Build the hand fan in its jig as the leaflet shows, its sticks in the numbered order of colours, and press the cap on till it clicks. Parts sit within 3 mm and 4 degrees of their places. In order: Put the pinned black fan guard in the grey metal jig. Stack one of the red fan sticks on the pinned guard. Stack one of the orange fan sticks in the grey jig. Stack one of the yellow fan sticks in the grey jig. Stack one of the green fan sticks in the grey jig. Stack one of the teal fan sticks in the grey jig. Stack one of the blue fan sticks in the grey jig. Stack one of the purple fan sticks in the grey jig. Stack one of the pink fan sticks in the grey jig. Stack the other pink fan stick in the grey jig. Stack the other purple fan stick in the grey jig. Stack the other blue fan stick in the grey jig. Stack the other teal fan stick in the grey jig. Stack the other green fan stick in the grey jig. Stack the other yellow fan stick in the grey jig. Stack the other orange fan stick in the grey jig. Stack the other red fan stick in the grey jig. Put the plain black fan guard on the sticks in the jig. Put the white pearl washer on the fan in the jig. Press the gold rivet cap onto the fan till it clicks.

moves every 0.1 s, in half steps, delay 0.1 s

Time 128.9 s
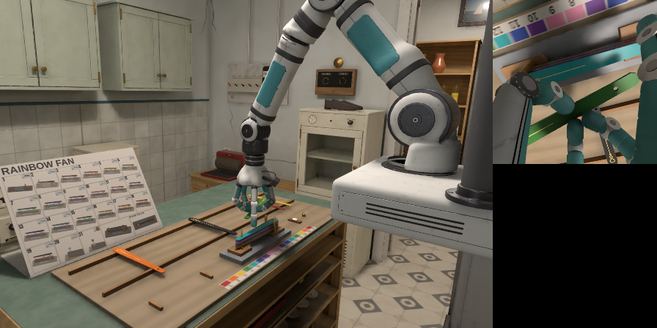C513 R503597496501600501410500543015t500485632i594469643m509513632r491513632l402468641e545447462

R494502451498528502500
R499502478498514502500
hold
hold
hold
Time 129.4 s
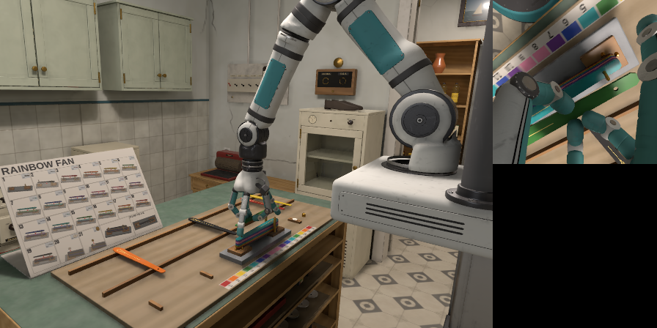C513 R502597487500600500419500559015t500485632i594469643m509513632r491513632l402468641e544446459

hold
hold
hold
R504498502
hold
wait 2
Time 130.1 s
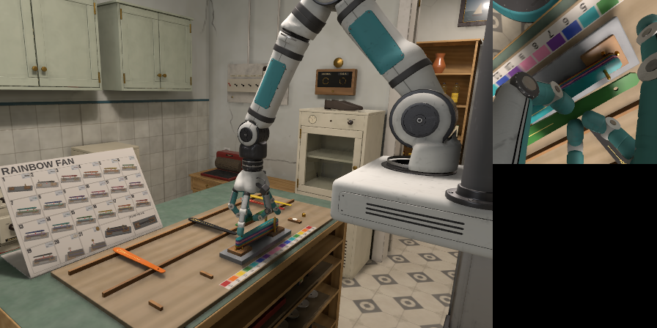C513 R502597487500600500419500558015t500485632i594469643m509513632r491513632l402468641e544446459

R504508500500498500500
R506516501498496500500
R504518500
R504516500
R504514498
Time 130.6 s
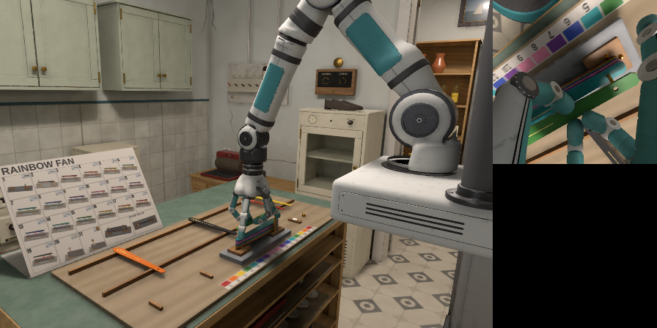C513 R502601487500600499418501557015t500485632i594469643m509513632r491513632l402468641e542449461

R504514498
R502522500
R502530502
R502522500
R502506500r500498500
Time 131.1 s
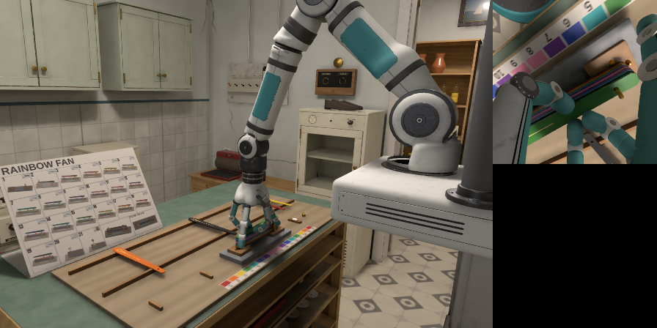C513 R502607487500600499418501557015t500485632i594469643m509513632r491513632l402468641e539453464

hold
hold
Rm500498499l498499499
R502500500t500501500m500499500r500499500l499500499
Rt500499500m500501500r500501500l499500500
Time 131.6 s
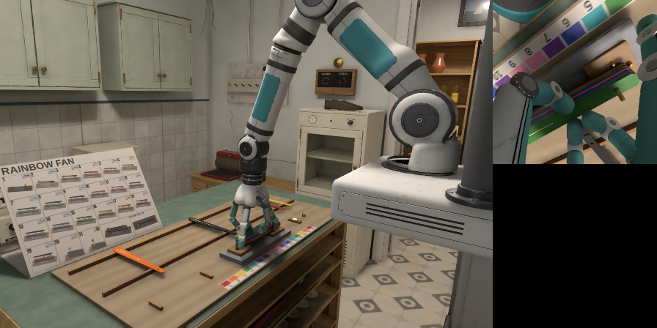C513 R502607487500600499418500557014t500485632i594469643m509513632r491513632l402468641e539452464

Rr499501500l499500499
Rt500498500m501501500l497499498
R504496502m501502500r499502500l501501501
R505480505500498500500t500496500i501500499m503504500r497504500l499500499
R510466513500492500500t500494500i507498496m504505500r496505500l497499498
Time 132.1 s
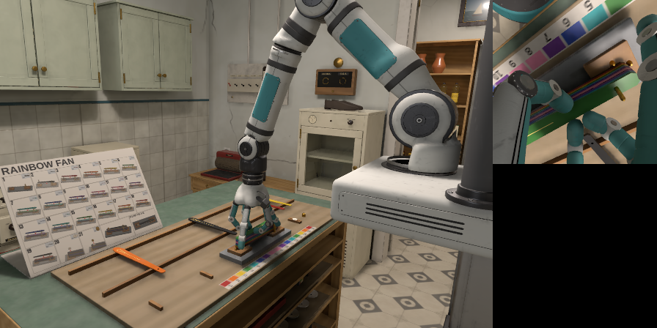C513 R502606488500600499418501557019t500482632i594469643m510515632r490515632l402467641e540452463

R523460543500478502500i513496492l490497492
R535464577500464500500i513496491m503502501r498502501l481497485
R538478603500454500500i509497493l488498490
R534492617500448500500i507498494l494499495
R534498621502446500500i505498495l496499496
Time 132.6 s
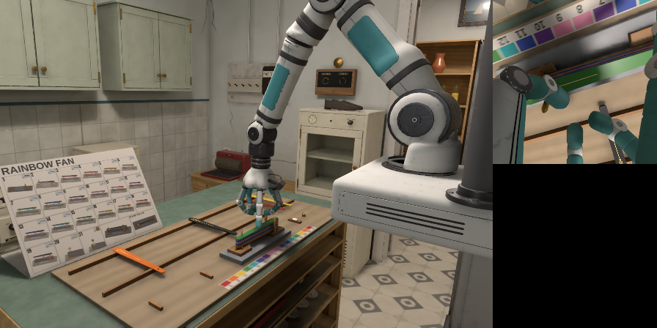C513 R510599509500600499403500526029t500477632i609465633m514518633r487519633l392465633e548450471

R534498623502446500500l497499498
R534500621502446498500i502499498
R534500623502446498500l496499496
R532498623502446500500l497499497
R532498623502446500500
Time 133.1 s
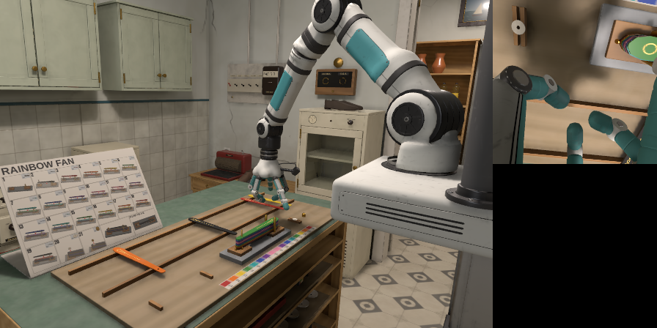C513 R518599542500600499403500476029t500477632i613463629m514518633r487519633l388464630e554459487

R532498623502446500500
R532500621502446500500
R532508621502446500500
R532520619502448500500
R528544606502454500500
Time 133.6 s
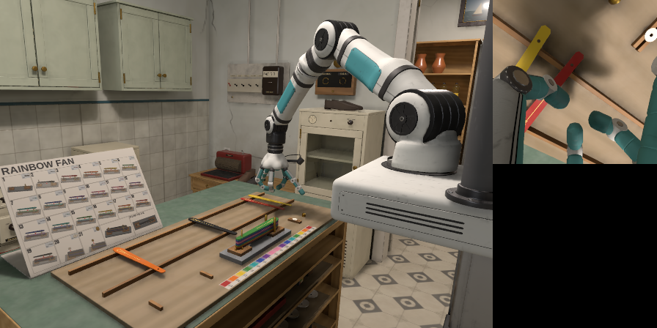C513 R527601576500600499427499432029t500477632i613463629m514518633r487519633l387464629e558476502

R524564587502462500500
R514562552502476500500
R506542521502488500500
R500518504
R500504498
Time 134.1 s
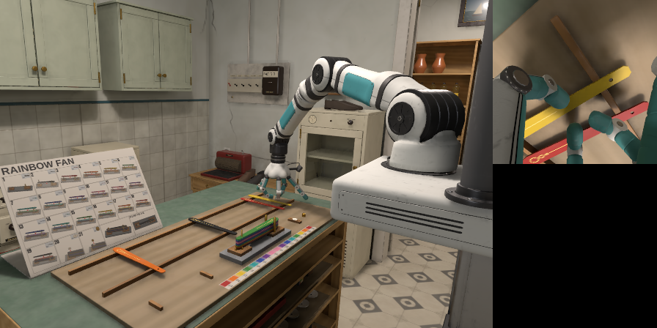C513 R530614589500600499443499418029t500477632i613463629m514518633r486519633l387464629e559494510

hold
hold
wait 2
R498498496
hold
R498496496
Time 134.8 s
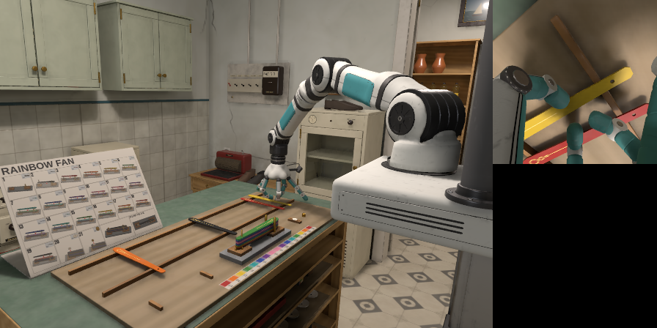C513 R530614589500600500442500418029t500477632i613463629m514518633r486519633l387464629e559493510

hold
hold
hold
R500512496t500503501m498497500r502497500
R500526496t500505501m497496500r503496500
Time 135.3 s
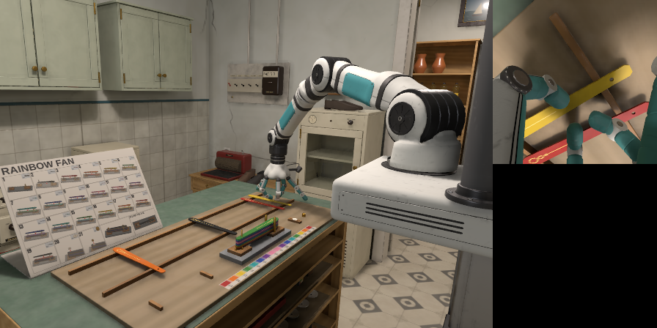C513 R530615589500600500442500418028t500478632i613463629m513518633r487518633l387464629e559494510

R502522496t500505500m497496500r503496500
R502510498t500505500m497496500r503496500
R500504498t500501499m499499499r501499499
R500500498t500502498i498501502m498498498r502498498l502500502
Rt500503498i494502505m498497498r502497498l506502505
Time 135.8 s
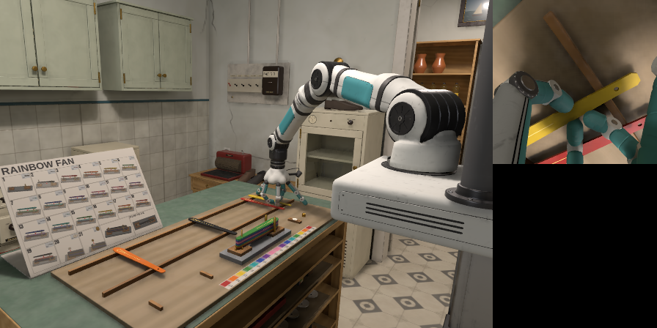C513 R530619588500600500442500418017t500483632i612463630m510514632r490514632l387464629e559497511

Ri494502505
Ri494502505l506502505
Ri494502505l506502505
R500496496i494502505l506502505
R500492496i494502504l506502505
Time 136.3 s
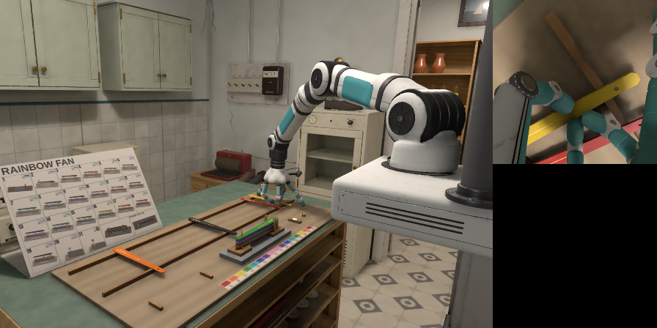C513 R530618588500600500442500418015t500484632i603466637m509513632r491513632l393465635e559496511

R500480496i495502503l506502505
R501464494500500500500l506502504
R496438479500508500500i496502503l504501502
R489418458500518500500i495502503l501500501
R480418429500530500500i496501502l503501502
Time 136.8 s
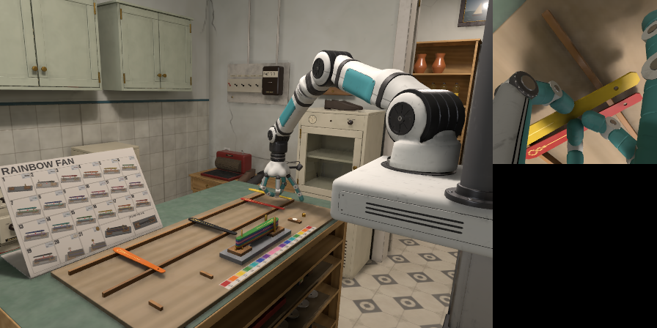C513 R529606584500600500437500422015t500484632i596469642m509513632r491513632l401468640e559484506

R475432404500542500500
R472458394500548500500i499500500l499500499
R471482392498548500500
R471496390498548500500
R471498392498548500500
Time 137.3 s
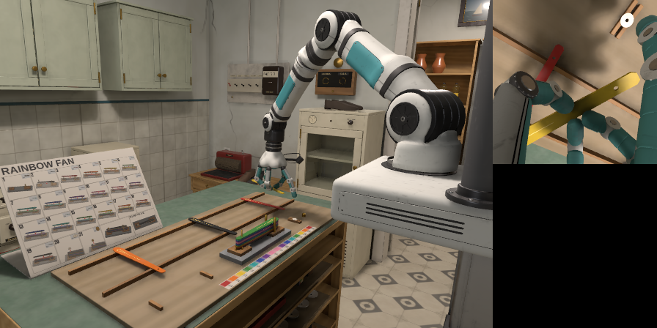C513 R521597557500600501411500455015t500484632i593470643m509513632r491513632l403469642e556463492

R471498392498548500500
R471498392500548500500
R473498392500548500500
R473498392498548500500
R472498394498548502500
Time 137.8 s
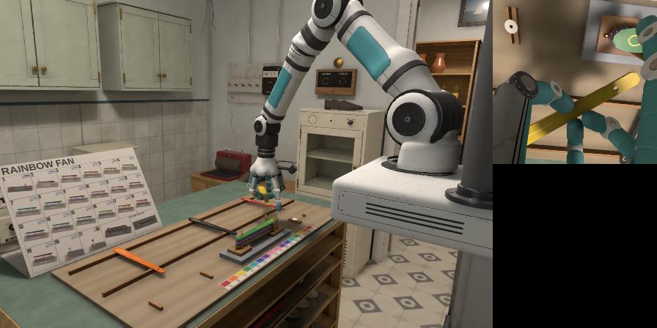C513 R513597527501600501400501499015t500484632i593470643m509513632r491513632l403468642e551453478

R472498394498548502500
R472498394500548500500
R472498394500548500500
R472498396498546502500
R475500402498544502500
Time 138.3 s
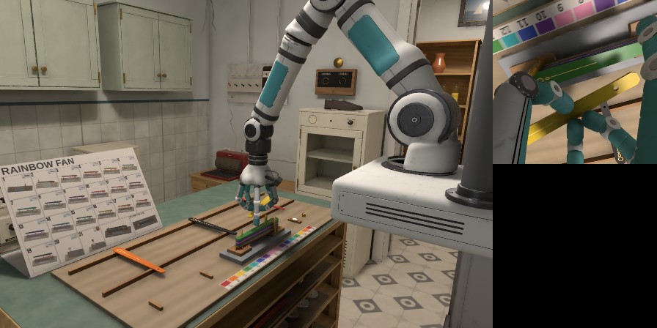C513 R505597499500600501409500542015t500484632i593470643m509512632r491513632l403468642e546447464

R483502425498534500500
R490502452498522500500
R496500479
R501500494500504502500
hold
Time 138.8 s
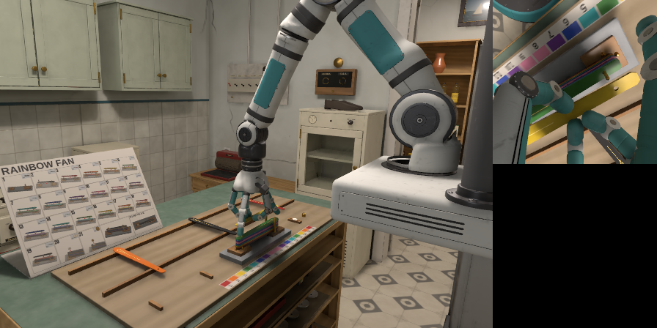C513 R501597487500600500419500559014t500484632i593470643m509512632r491513632l403468642e544446459

hold
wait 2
R504498502
R505498505
hold
hold
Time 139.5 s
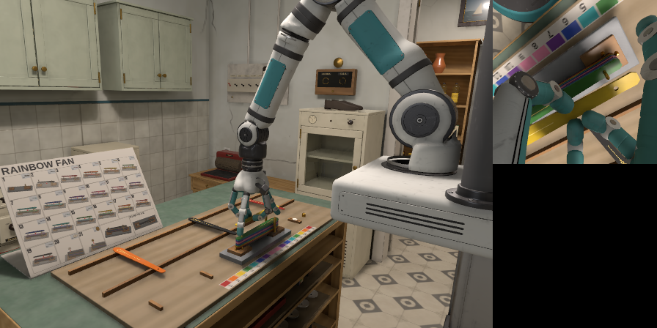C513 R502597487500600500419500559014t500484632i593470643m509512632r491513632l403468642e544446459

hold
R504508500498498498500
R504518500496496498500
R504518500
R504514500
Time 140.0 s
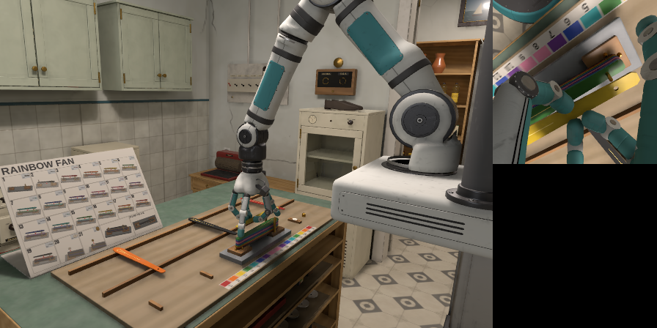C513 R502600487501600499418502557014t500484632i593470643m509512632r491513632l403468642e542448461

R504512500500500500500
R502516500
R502522500
R502526500
R504518500
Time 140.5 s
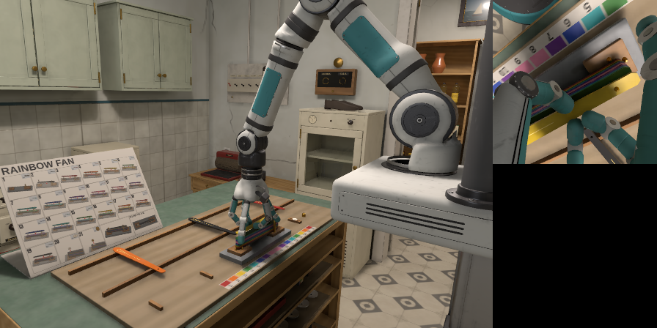C513 R502605487502600499418502557014t500484632i593470643m509512632r491513632l403468642e539452463

hold
hold
R502498500
hold
Rm500498499r500498499
Rt500501500m500499500r500499500l498500499
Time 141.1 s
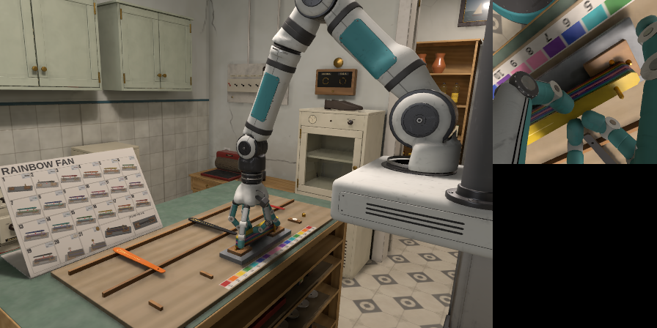C513 R502607487502600499418502557014t500484632i593470643m509512632r491512632l403468642e539452464

R504500500t500499500m500501500r500501500l499500500
hold
Rm501501500r499501500l501500501
Rt500498500m501501500r499501500l498500499
R502496500t500497500i501500499m502503500r497503500l499500499
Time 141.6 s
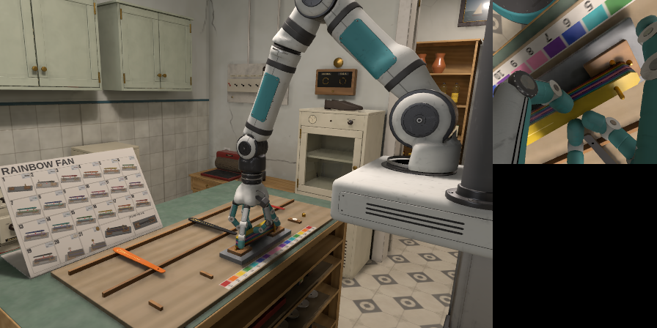C513 R502607487502600499418502557016t500483632i593470643m509513632r491513632l402468641e538453464

R502484500t500494500i506498497m505506500r495506500l496499497
R500468500i512496492m504505501r496505501l491498493
R489456495500490500500i514495491l486496489
R471452487500480500500i512496491
R442464477500464500500i508497494l493498493
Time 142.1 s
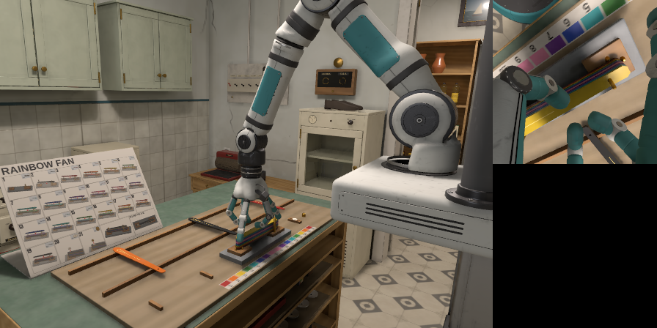C513 R500600487502600499415502553029t500477632i606465635m513518632r487518632l392465633e542448459

R417484468500448500500i504499496
R404498462500440502500i503499497
R404500460500438502500l496499496
R406498461500438502500l496499496
R404498460500438502500
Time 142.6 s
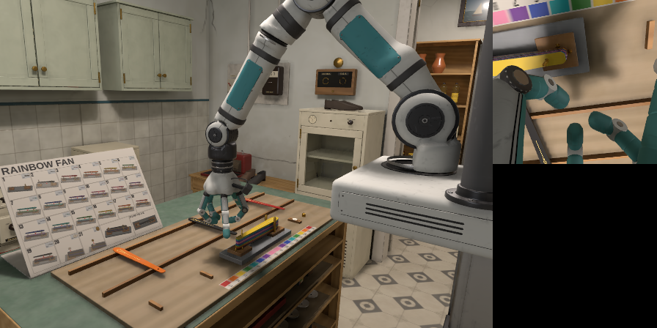C513 R476597477502600500400502505030t500477632i612463629m513519632r487519632l390465632e531454453

R404498460500438502500
R404500460500438502500
R404510460500440502500
R404526462500440502500
R410552461498440502500
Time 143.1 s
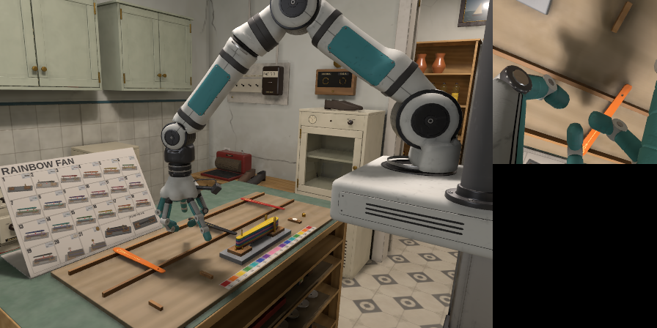C513 R449599466501600501414502450030t500477632i612463629m513519632r487519632l390465632e518467447

R418572458498442502500
R442566463500454504500
R465544472500470504500
R486520484500484504500
hold
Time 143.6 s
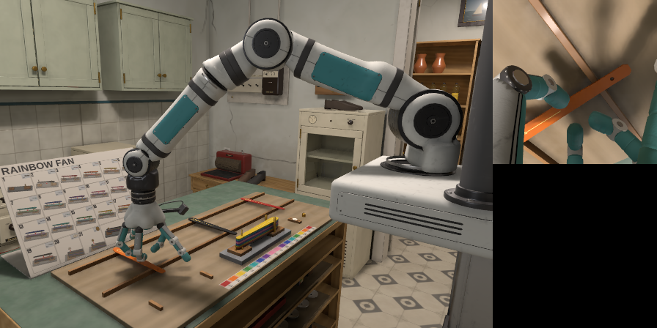C513 R432614457501600500442501419030t500477632i612463629m513519632r487519632l390465632e508484444

hold
hold
R506512501m500499500r500499500l497499497
R508524501t500504500m497496500r502496500
R506522501r503496500
